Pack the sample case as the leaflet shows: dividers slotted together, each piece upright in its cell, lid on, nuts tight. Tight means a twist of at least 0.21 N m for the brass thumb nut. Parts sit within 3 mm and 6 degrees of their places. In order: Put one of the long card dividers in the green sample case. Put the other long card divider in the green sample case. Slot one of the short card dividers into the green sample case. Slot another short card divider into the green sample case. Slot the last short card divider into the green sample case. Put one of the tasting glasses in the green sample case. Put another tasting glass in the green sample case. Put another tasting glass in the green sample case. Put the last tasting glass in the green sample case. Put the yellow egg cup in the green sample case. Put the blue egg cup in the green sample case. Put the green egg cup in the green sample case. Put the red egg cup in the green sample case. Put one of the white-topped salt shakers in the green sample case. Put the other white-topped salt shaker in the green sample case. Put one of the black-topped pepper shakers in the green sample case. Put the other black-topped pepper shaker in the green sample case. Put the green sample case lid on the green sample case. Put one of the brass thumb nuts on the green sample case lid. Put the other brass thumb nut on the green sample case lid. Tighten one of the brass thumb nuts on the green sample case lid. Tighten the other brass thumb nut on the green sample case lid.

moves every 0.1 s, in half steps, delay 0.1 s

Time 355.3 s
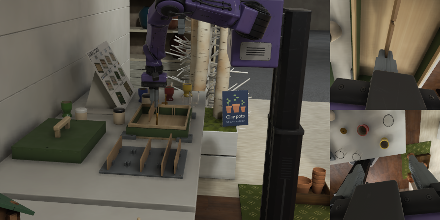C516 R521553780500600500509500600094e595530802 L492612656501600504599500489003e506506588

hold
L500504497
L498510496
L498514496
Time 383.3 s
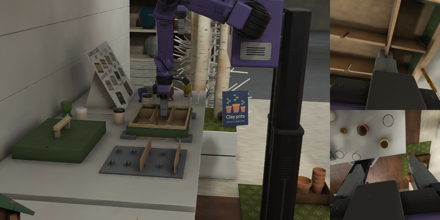C516 R521553780500600500509500600094e595530802 L502625671500600500511500599003e507500625

hold
hold
L501498499
L501490499
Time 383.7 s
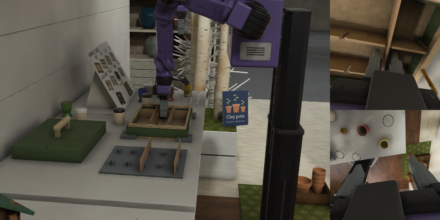C516 R521553780500600500509500600094e595530802 L502625671500600500511500599022e507501625

L500478500
L500460500
L500444500
L498428496e513454463
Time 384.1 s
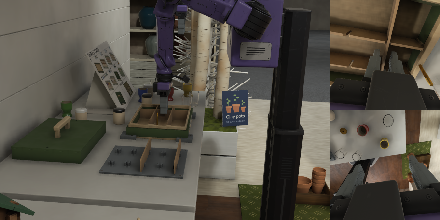C516 R521553780500600500509500600094e595530802 L502621671500600500511500599022e508498624

L497418492500502500500e516450451
L491420475500510500500e514456436
L483430457500518500500
L473454433500530500500
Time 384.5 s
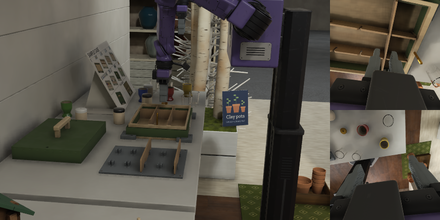C516 R521553780500600500509500600094e595530802 L501608669500600500514500599022e510490616

L467476416500538500500
L462494403499544499500e501512394
L460500396499544499500e504522391
L457504394499546499500
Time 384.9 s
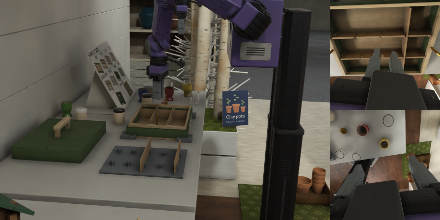C516 R521553780500600500509500600094e595530802 L495603655500600501535499594022e511488601

L459504392500546500500
L460504394500546500500
L463504394499546501500e530528404
L467504395499546501500e534530408
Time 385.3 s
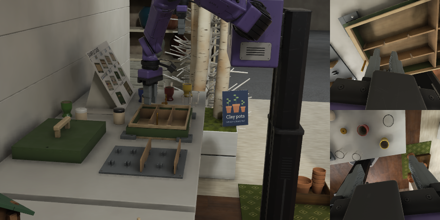C516 R521553780500600500509500600094e595530802 L489604639500600501556499583022e514492582

L474504393499546501500e541530410
L481504392497546500500e549528414
L490504391497546500500
L498502391499544499500
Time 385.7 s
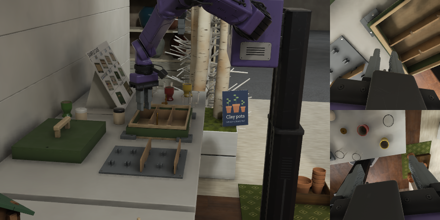C516 R521553780500600500509500600094e595530802 L484604618500600501579500561022e521497566

L507502391500544500500
L511502389500546500500e581538420
L517504389499546501500e587550423
L518504388499546501500e597558427
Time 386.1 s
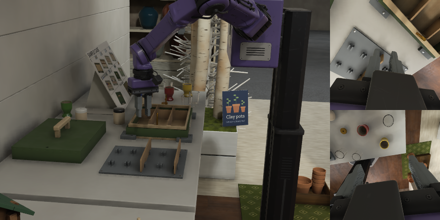C516 R521553780500600500509500600094e595530802 L485605600500600501592499538022e533503552

L519502386497546500500e600568435
L519502386497546500500e610588442
L520504389497546500500
L518510399499544499500e610644471
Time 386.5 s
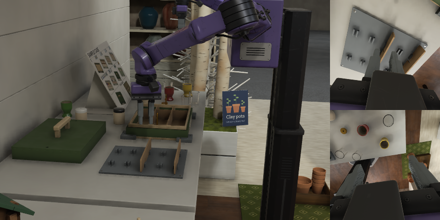C516 R521553780500600500509500600094e595530802 L488605580500600501599500512022e550515540

L515518412499542499500e587634492
L511532433499528499500
L507542457
L504532479497504500500
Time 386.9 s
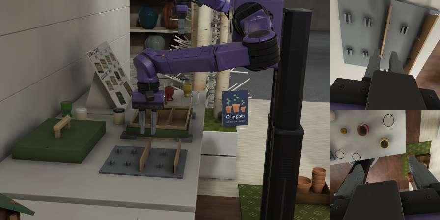C516 R521553780500600500509500600094e595530802 L490609566500600501599500490022e567537536

hold
L500504497
hold
hold
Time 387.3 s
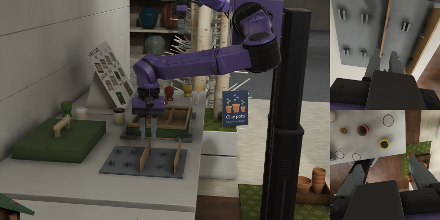C516 R521553780500600500509500600094e595530802 L490612564500600500599500489022e567539537

L493518504e473460497
L490536505
L489550500
L490552499
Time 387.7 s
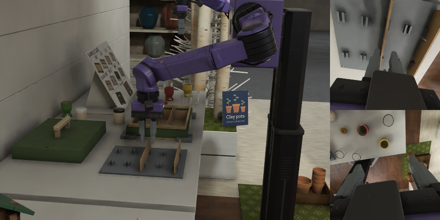C516 R521553780500600500509500600094e595530802 L490616565500600500599500489022e563533536

L493552502
L496548504
L499532501
hold
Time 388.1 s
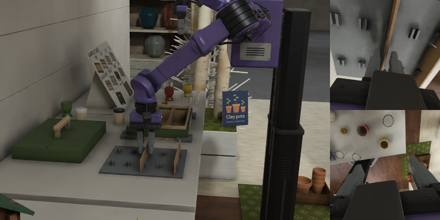C516 R521553780500600500509500600094e595530802 L489624565501600500599499489022e550518539

hold
L500500500500500500478
hold
hold
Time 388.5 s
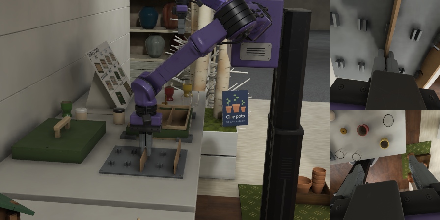C516 R521553780500600500509500600094e595530802 L489626565500600500599500489003e548517540

hold
L500494500
L500466500
L500432503e556512481
L502406516e548482487
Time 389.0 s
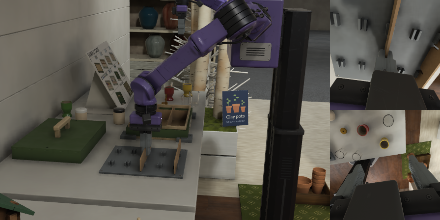C516 R521553780500600500509500600094e595530802 L488624565500600500599500489003e549517540

L504396528500500500500e517430505
L508406541500486500500e485384527
L509424552500470500500e473384538
L510446565501456499500
